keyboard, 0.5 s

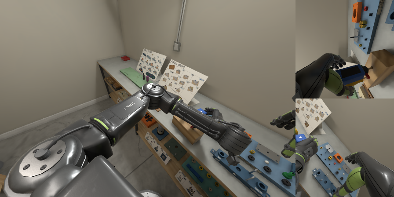R 407 283 156, 0 100 0, 58 0 81, 96, tips 15 -12 123, 21 106 124, 4 106 125, -13 107 122, -28 104 102. L 278 415 326, -38 61 70, -88 0 -48, 70, tips 15 -5 125, 21 -89 126, 4 -90 126, -13 -90 122, -28 -91 108. Base. Head 36 40. Camera 597, 0 64 77, 100 0 0

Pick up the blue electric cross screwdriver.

L> a2 f3 w4 x9 thumb 0 -5 0 index 0 3 0 middle 0 5 0 ring 0 4 0 little 0 8 1
